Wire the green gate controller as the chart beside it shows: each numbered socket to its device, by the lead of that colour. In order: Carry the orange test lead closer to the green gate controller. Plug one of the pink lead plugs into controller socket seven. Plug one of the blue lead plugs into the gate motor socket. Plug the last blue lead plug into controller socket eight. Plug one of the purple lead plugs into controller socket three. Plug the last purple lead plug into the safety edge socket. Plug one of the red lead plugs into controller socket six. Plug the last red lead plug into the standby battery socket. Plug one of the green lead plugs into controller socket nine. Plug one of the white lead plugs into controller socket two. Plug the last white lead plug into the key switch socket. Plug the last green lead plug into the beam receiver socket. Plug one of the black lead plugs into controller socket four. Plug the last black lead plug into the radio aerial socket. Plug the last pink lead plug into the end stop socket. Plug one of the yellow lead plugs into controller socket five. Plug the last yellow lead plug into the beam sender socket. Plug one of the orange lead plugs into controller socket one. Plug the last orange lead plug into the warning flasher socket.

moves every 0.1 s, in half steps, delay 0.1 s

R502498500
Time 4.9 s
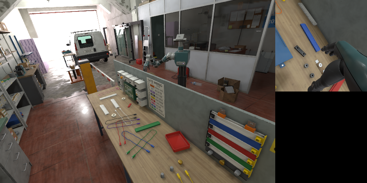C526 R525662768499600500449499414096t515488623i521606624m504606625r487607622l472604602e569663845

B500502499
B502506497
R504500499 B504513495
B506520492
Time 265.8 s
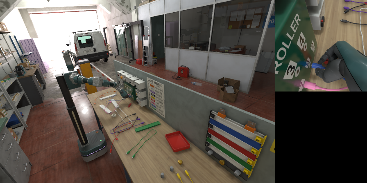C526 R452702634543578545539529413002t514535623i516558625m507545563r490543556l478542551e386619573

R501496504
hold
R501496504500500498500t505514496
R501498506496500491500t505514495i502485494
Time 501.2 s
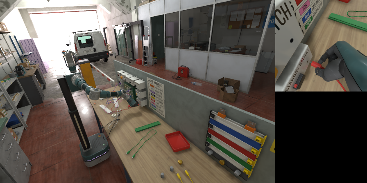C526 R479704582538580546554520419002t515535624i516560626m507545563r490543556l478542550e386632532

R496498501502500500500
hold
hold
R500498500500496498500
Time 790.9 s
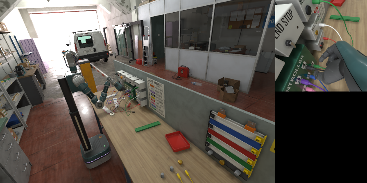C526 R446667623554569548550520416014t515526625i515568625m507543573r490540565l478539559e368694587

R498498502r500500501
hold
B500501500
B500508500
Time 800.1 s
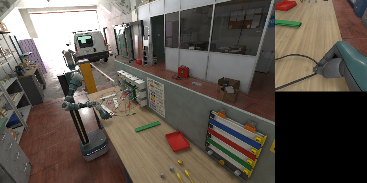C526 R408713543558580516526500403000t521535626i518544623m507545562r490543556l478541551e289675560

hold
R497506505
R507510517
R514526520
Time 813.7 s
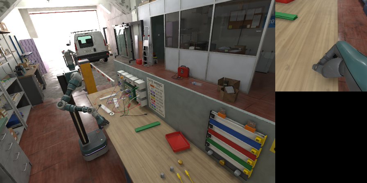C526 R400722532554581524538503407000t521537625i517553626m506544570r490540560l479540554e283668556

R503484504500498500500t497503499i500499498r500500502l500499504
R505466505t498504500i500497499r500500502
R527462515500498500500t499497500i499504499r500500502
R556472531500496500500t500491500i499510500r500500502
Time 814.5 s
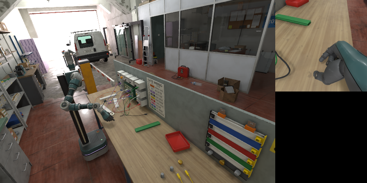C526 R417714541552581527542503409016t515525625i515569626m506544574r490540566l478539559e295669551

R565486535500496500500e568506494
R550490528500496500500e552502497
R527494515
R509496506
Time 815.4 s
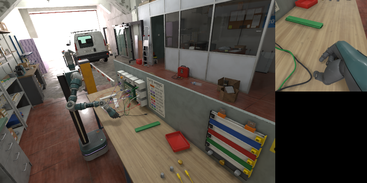C526 R430711547551581529544504411016t515525625i515569626m506544574r490540566l478539559e310670550

R533492468500490500500
R550488450500486500500
R561488442500482500500e564440462
R571488445500480500500e579432466
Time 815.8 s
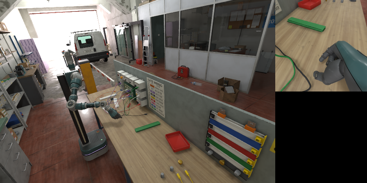C526 R436710541549581532550504413016t515525625i515569626m506544574r490540566l478539559e315666547

R577490456500478500500e593432475
R585494475500478500500e604438492
R587496488498480498500e611450509
R577498500498484498500e600468523
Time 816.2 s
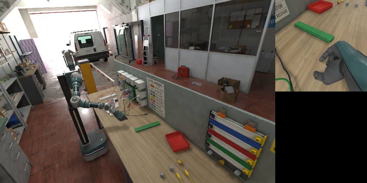C526 R452709532543581540563505422016t515525625i515569626m506544574r490540566l478539559e334652541

R564498507498486500500
R555502514500488500500
R559506532500488500500
R562512550500490500500
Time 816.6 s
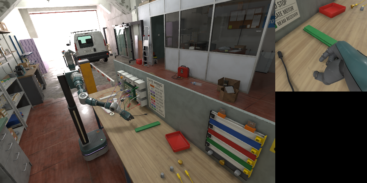C526 R467709532539581544571504429016t515525625i515569626m506544574r490540566l478539559e352649548

R561512568500494498500
R553514578500496498500
R539510568
R528506552
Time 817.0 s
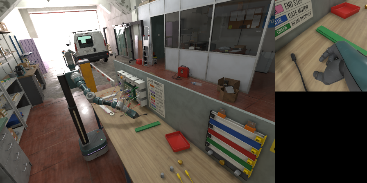C526 R480713544537581546574504433016t515525625i515569626m506544574r490540566l478539559e365655561

R514502530
hold
hold
hold
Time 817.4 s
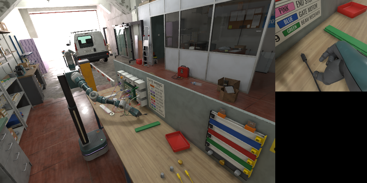C526 R485714551537581546575503434016t515525625i515569626m506544574r490540566l478539559e369656566

hold
hold
R492494503
R490492502
R488492502
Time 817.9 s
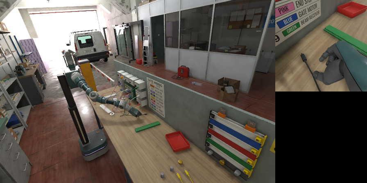C526 R485714551537581546575503433016t515525625i515569626m506544574r490540566l478539559e369656566

hold
hold
hold
hold
R499510518500502500500t500501500i500498500
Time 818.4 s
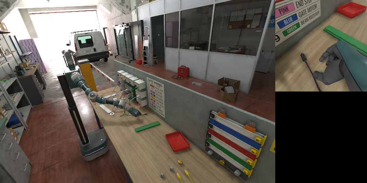C526 R484713551537581546575503433016t515525625i515569626m506544574r490540566l478539559e368656565

R506524535500504500500
R509536537498504500500
R507538527
R501528516500502498500
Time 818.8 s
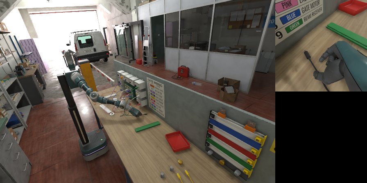C526 R486718556538581545573503432015t515526625i515568626m506544574r490540566l478539559e370658569

R496514509
hold
hold
hold
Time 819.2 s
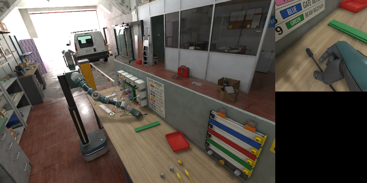C526 R487722557539580544573502431014t515526625i515567626m506544574r490540566l478539559e373659573

Rt500506500i500494500
hold
Rt500506500i500494500
Rt500505500i500492500
Rt499505500
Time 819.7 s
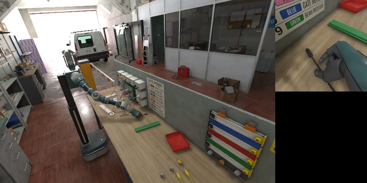C526 R487722557540580544573502431007t516531625i516563626m506544574r490540566l478539559e373659573

Rt499505500i500491499
Rt499505500i501491499
R491502504t500505499i501491498
R485502497500502502500t500506499i501493498
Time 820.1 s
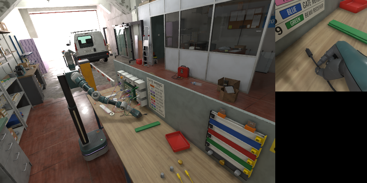C526 R487722557540580544573502431000t515537625i516555626m506544574r490540566l478539559e373659573

R477500486500504502500t499506500i501495499
R469500475498506502500
R466500469498508500500t498507499
R466500469500508500500i500499500
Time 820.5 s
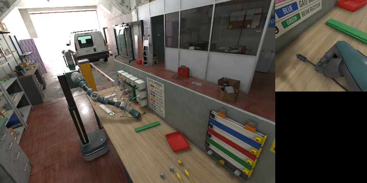C526 R485722555540581543571503430000t517540626i517551625m506544574r490540566l478539559e369660570

R468500469500508502500t498508497i501493498m500500499r500500499
R470500471498508502500t498512495i502488496m500500497r500500497l501500497
R470500471498510502500t499515494i503485494
R472500468498512500500m500500497r500500497
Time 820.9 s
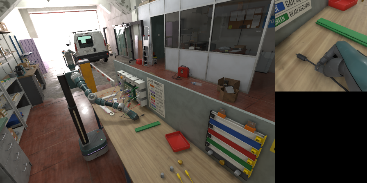C526 R480722548542581541567503425000t518541625i517551626m506544573r490540565l479539559e364660564

R476500466500514500500i501486494m500500497r500500497l501501498
R480500465500514500500m500500497r500500497l501501498
R481500465500516500500m500500497r500500497l500500498
R483500464498518500500m500500497r500500497l500500498
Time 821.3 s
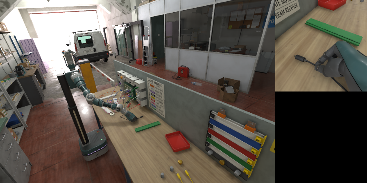C526 R476723541546581537560503420000t519542625i520551626m506544569r490540561l479540555e361659560

R485500464498518502500m500500497l500500498
R485500464498520502500m500500497r500501498l500501498
R483502464500520500500m500500497
R482502467500522500500m500501498r499501498l500501499
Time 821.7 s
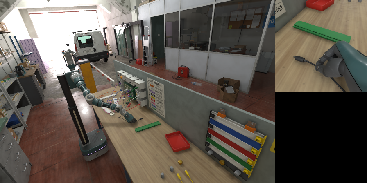C526 R474723533550581531549503413000t518542625i519551626m506544565r491540558l479540553e360659560

R478502467498524500500m500501498r499501499l500501499
R472502468498526500500
R468502471498526500500r500502499
R465502476498526502500
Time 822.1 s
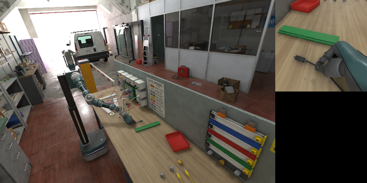C526 R472723526554581522534503406000t518542625i519551626m506545563r490541557l478542551e358660559

R464502480500526502500
R461502485500526500500
R457502489498524500500
R454502494498522500500
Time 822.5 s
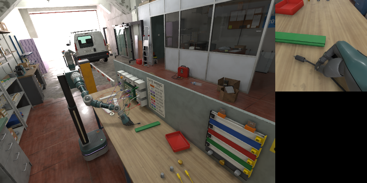C526 R466723521557581513517503401000t518542625i519551626m506545562r490543556l478542551e354662557

R455502500500520500500
R456502504500518502500
R456502506500518502500
R464502504500514500500
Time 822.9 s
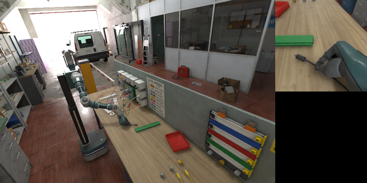C526 R458723520559581504502503400000t518542625i519551626m506545562r490543556l478542551e348664554

R478502502
hold
hold
hold
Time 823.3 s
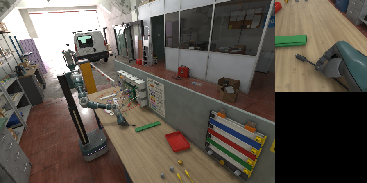C526 R454723521559581501496503400000t518542625i519551626m506545562r490543556l478542551e344665553

R496498501t498513495i500486495m500500501
R494498501t497504498i499495498m500499504r500498502l500500501
Rt497491500i498508500m500498508r500498506l500499503
R496498501t497485500i498515500m500500507l501498505
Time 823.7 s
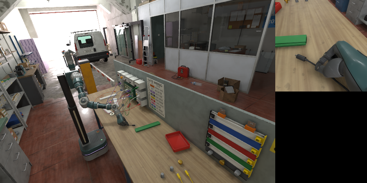C526 R454723521559581501496503400000t517541625i518552626m506544565r490542557l478542552e344665553

R506490499t497484499i497517499m500500506r500499504l500499504
R516480499t498485499i497514499m500500505r500500502
R530476497t499493499i498507499r500500502l500500502
R534480498t500499500i499500500r500500502
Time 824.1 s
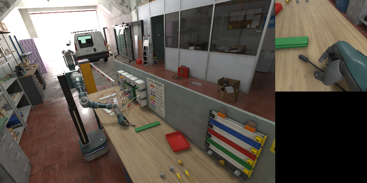C526 R456720520559581501496503400017t515524624i515569625m506543573r490541563l478540556e346664554

R522488500t500503501i500498501r500500502l500500502
Ri500497501r500500502
hold
Rl501499501
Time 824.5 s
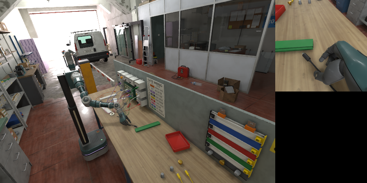C526 R460719520559581501496503400014t515526625i515568626m507543574r490541565l478540558e351663556

Rl501499501
R498498500
hold
R495498505 B500499500
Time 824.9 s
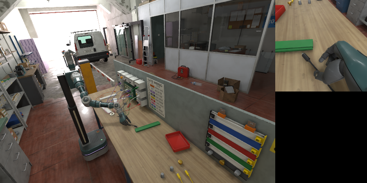C526 R460719520559581500496503400014t515526625i515567626m507543574r490541566l479539559e351663556

R492498510 B500496500
R488498512 B500493500
R487498517 B500490500
R485500521 B500488500
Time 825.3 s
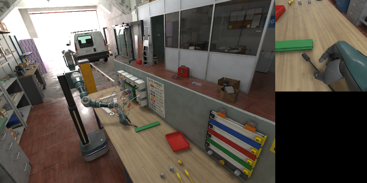C526 R460719520559581500496503400014t515526625i515567626m507543574r490541566l479539559e351664554

R484498523 B500486500
R484498525 B500485500
R484496525 B500486500
R486498523 B500487500
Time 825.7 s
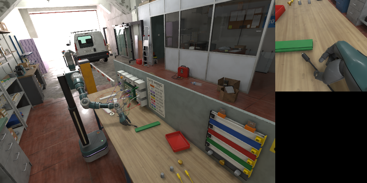C526 R460719520559581500496503400014t515526625i515567626m507543574r490541566l479539559e350665549

R485498519e495498495 B500489500
R488498514 B500492500
R494496509 B500496500
R495498505
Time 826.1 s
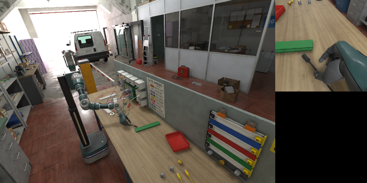C526 R461719519559581500496503400014t515526625i515567626m507543574r490541566l479539559e350665543

hold
hold
R498498500
hold
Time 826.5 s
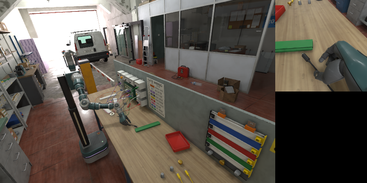C526 R460719520559581501496503400014t515526625i515567626m507543574r490541566l479539559e350665543

hold
hold
R502498502500508500500t500502500i500498500
R510498498500518500500
R518498499500528498500
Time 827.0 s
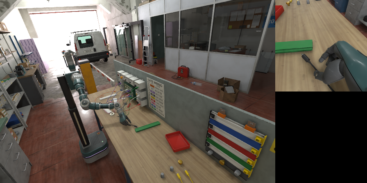C526 R461719519559581499493503400012t515527625i515567626m507543574r490541566l479539559e351665544

R522498498500534498500
R524496498500536500500
R524496498500536500500
R526498495498538500500
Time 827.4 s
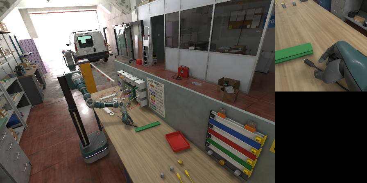C526 R466719518557581485469504405011t515528625i515566626m507543574r490541566l479539559e362668553

R526502495498536498500
R524508496500524498500
R517514493500510500500
R505512495
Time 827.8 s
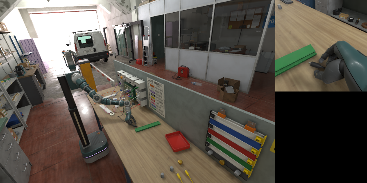C526 R472721516553580473450504414011t515528625i515566626m507543574r490541566l479539559e377664567

R498506498
R494502501
hold
Ri500501500
